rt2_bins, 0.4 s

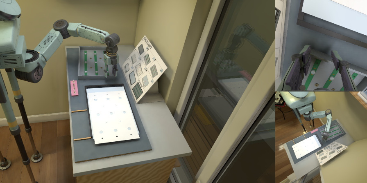R 702 29 78, 0 0 -100, -97 -26 0, 50. Base. Camera 397 -1121 913, 32 71 -63, 94 -31 13

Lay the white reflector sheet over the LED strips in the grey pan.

0 121 51 125 130 128 150 149 128 128 128
